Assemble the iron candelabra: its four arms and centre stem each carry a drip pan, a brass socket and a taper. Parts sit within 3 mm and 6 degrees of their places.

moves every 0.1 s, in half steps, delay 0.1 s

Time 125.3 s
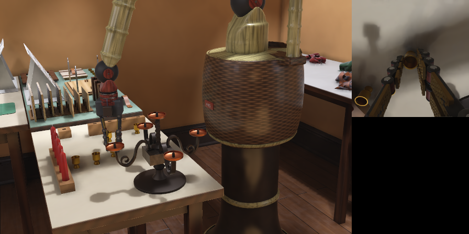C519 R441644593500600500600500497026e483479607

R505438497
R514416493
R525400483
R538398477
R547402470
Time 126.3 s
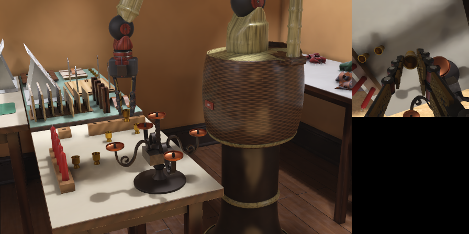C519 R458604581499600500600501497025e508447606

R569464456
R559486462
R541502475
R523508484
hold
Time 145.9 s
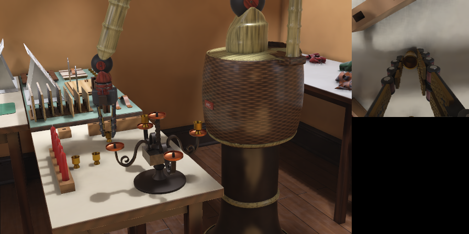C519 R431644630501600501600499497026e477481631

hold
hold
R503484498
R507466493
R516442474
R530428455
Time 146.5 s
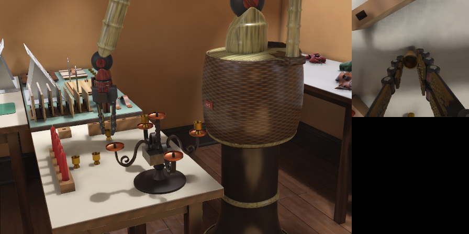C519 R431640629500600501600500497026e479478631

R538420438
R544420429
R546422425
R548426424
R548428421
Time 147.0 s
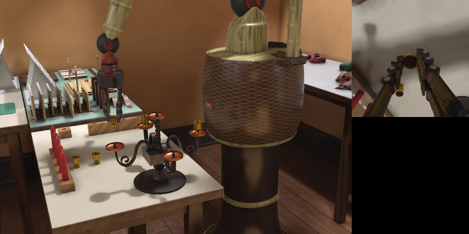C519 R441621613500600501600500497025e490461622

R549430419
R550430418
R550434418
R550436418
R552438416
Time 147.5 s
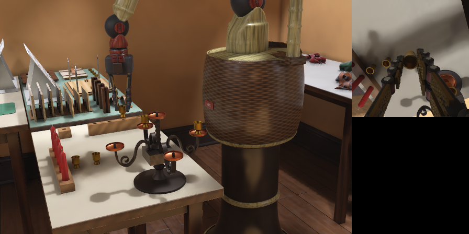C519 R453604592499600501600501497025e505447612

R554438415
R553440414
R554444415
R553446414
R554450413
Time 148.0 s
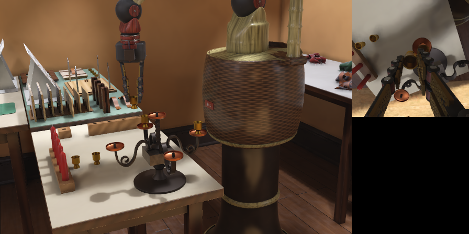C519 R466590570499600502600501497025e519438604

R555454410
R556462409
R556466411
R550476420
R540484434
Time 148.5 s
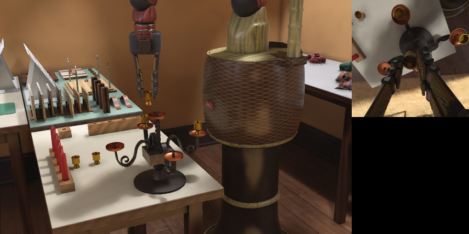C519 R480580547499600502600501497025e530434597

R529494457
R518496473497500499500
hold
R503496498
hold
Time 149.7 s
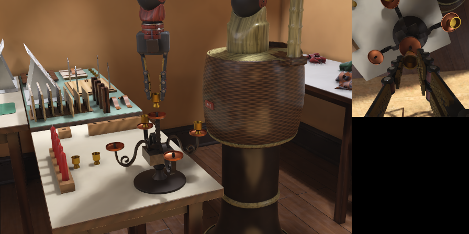C519 R485580538500600501600500497025e533434592

hold
R501506509
R502516513
R502524513
R501524509
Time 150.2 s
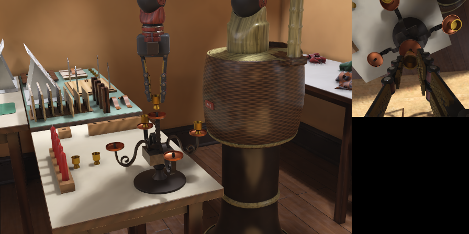C519 R485582540500600501600500497025e532435592

R502522506
R501518504
R499514503
R501512504
hold
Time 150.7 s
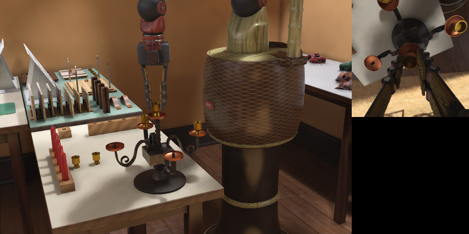C519 R485588540500600501600500497025e530438590

hold
R502500503500500500513
hold
hold
hold
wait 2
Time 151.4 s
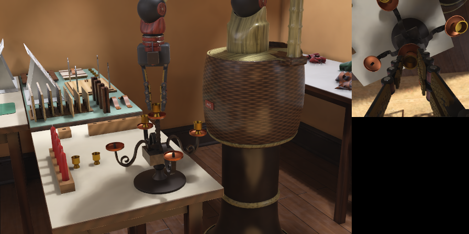C519 R485589541500600501600500497028e529438590

hold
hold
hold
hold
R499480503
R499464503
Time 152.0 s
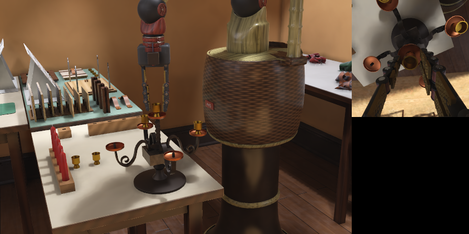C519 R485589541500600501600500497039e529438590

R491446508
R481444518500500500505
R449452535
R422474553
R403498563
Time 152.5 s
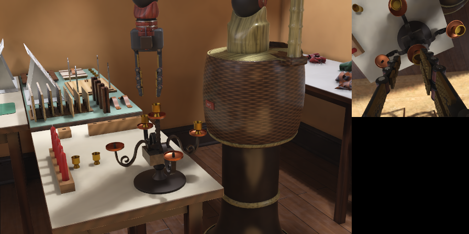C519 R478577545500600501600500497041e531433596

R400520563
R407540563
R412552559
R420566557
R425576553
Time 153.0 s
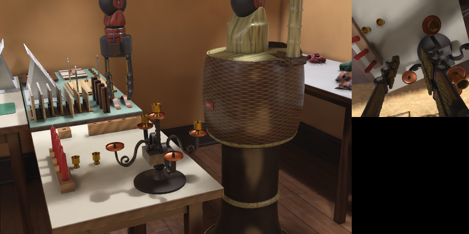C519 R454586560501600500600499497044e516439599

R432584549
R437590545
R443596541
R450602536
R456604532
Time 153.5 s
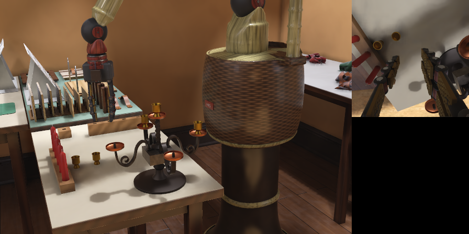C519 R437609571501600501600499497044e498456600

R461606529
R468596524
R476580518
R486554512
R496532508
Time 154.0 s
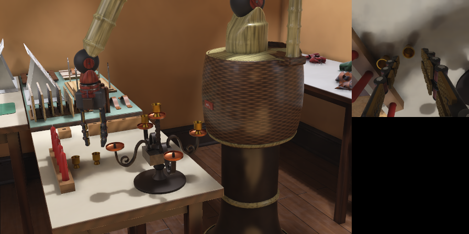C519 R428633577501600501600499497044e484476600

R499514503
hold
hold
hold
R501506502
R501516502
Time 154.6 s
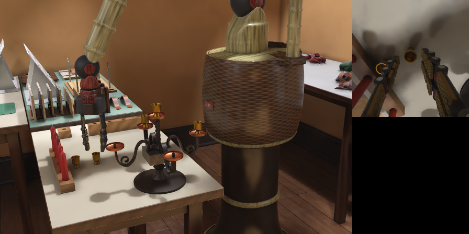C519 R428636578500600501600500497044e483480599

R501526502
R498528501500500500460
R501524502500500500460
R501516502498500501460
R501506502
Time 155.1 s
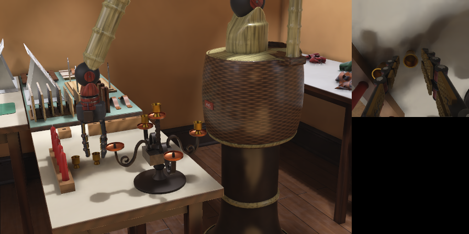C519 R427642578501600501600499497044e481485599

hold
hold
hold
hold
R501496502500500500460
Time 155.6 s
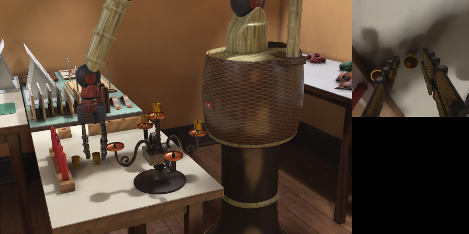C519 R427644578500600500600500497041e480486599

hold
hold
hold
R503484501
R503468498
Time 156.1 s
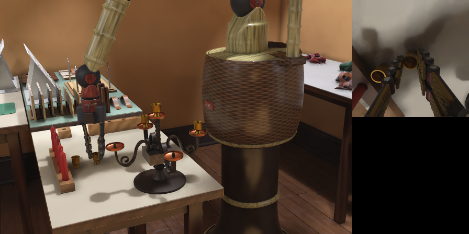C519 R427644578500600500600500497026e480486599

R510444483
R519426468
R525414452
R530414441
R534418436
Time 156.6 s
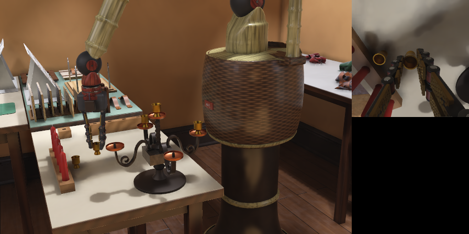C519 R430630572499600500600501497025e486475597

R536422432
R538426428
R539428425
R540432424
R542436423
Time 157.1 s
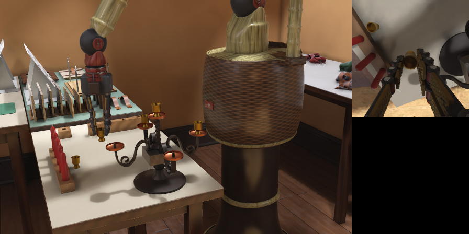C519 R439611553499600501600501497025e498462590

R543446420
R542456419
R538472428
R533486442
R522496461
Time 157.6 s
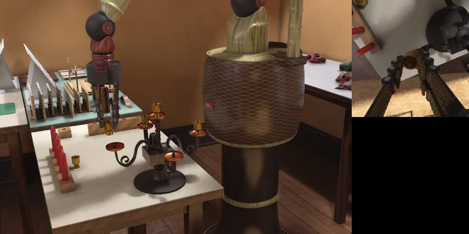C519 R449599533499600501600501497025e507456581

R513498477
R507500493
hold
hold
hold
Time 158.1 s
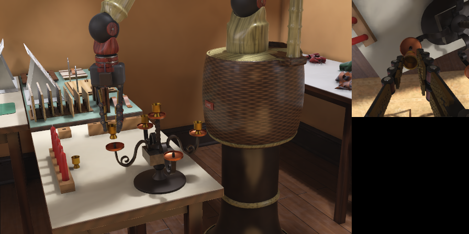C519 R453599527500600501600500497025e509457578

R501506509
R502516513
R502524513
R501522509
R502520506
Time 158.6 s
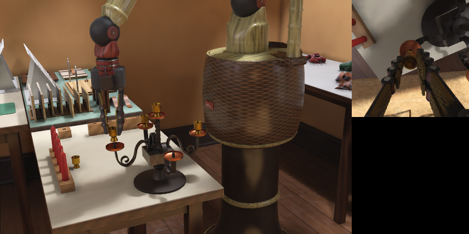C519 R453603528500600500600500497025e508459578

R502518506
R503514505
R503512505
hold
R502500503
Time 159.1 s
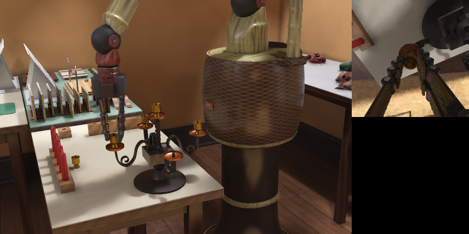C519 R453608529500600500600500497025e507462577

hold
hold
R502498503500500500513
hold
hold
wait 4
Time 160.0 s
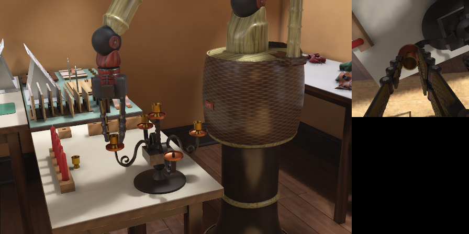C519 R453608529500600501600500497033e507462577

hold
hold
hold
R501480502
R501464504
R496450508500504500500
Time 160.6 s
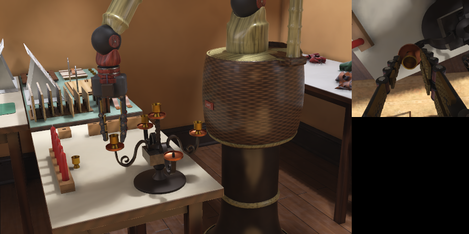C519 R453607529500600500600500497039e507462577

R486448519500510500505
R466458535500522500500
R449478554500532500500
R438498566501538497500
R434508567500540500500
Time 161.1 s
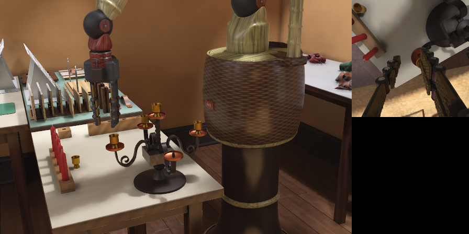C519 R445598537500600500598500480042e506456583

R432516568500540500500
R435526568501540502500
R435536568501542502500
R438546569501542502500
R435558568500540500500
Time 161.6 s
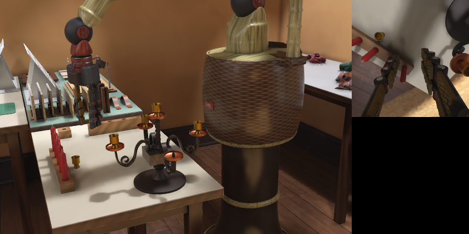C519 R430604552501600501586500450044e495462590

R438570566500538500500
R444582560499536503500
R451588553499532503500
R465584541499524503500
R477572530501516502500
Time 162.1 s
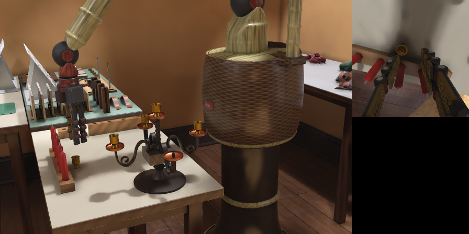C519 R413625568501600500563499423044e482479596

R488552518
R494532509499504503500
R499512503
hold
hold
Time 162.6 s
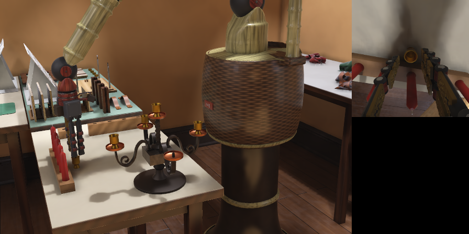C519 R411636571501600500558500419044e477489598

hold
hold
R501508502
R501518502
R503528501
R500528500500500500460
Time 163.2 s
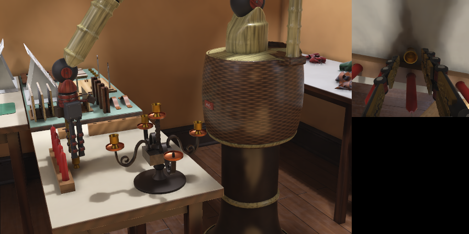C519 R411638571500600500559500419044e476491597

R503524501500500500460
R501514502500500500460
R501504502
R502500503500500500461
hold
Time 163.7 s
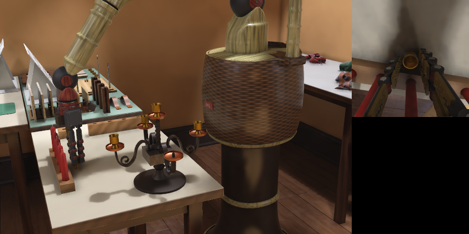C519 R410644571501600501559500419031e475496597

hold
R503480501
R506462498
R517432489
R533414480500500500500
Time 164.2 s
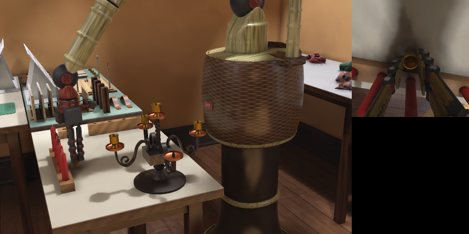C519 R411641571500600500559500419025e476493597

R545402467
R557404459
R565410453
R568414451
R572420449
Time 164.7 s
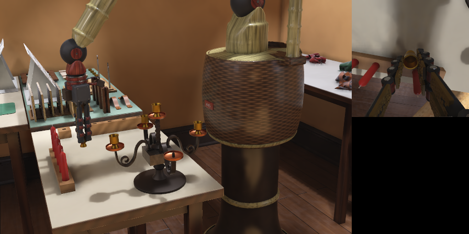C519 R422619562499600500559501419025e487472594

R574424445
R580428443
R582432442
R583436441
R585442440
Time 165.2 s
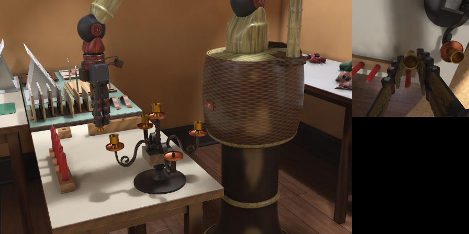C519 R441600548499600501559501419025e503456589

R587450436
R589456435
R593466434
R595474433
R597488432
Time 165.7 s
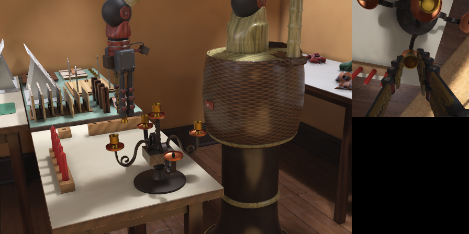C519 R463589531499600501559501419025e518447584

R594498432
R592518433
R587532439
R573542451
R555542463
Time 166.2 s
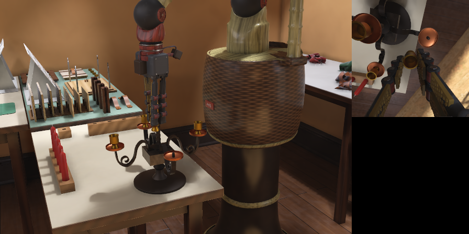C519 R486591514500600501559501419025e529447574

R535534476
R521522488
R511508498
hold
hold
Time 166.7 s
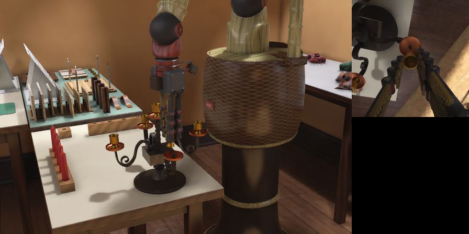C519 R495599507500600501559501419025e531452568

R501496502
R501500502
R506508506
R510516510
R510522510
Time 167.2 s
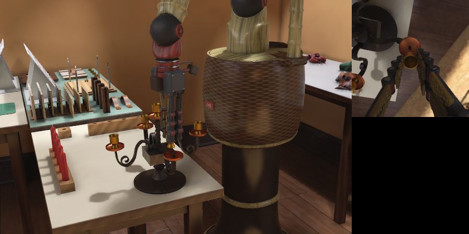C519 R495600507500600501559500419025e531453568

R507522507
R503522505
R502518506
R501516504
R501512504
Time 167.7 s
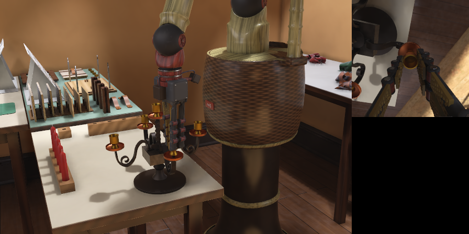C519 R497607508500600501559501419025e530456566

hold
hold
R501500504500500500513
hold
hold
hold
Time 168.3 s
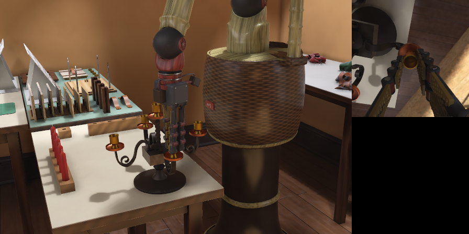C519 R496608508500600500559500419025e530457565

hold
hold
hold
hold
R501482502
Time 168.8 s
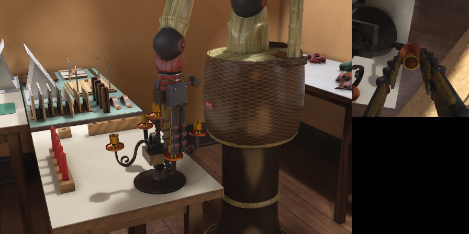C519 R496609509500600501559500419039e530457565

R499466503
R493448504
R482444510500498500500
R452446518500496500500
R420456525500492500500
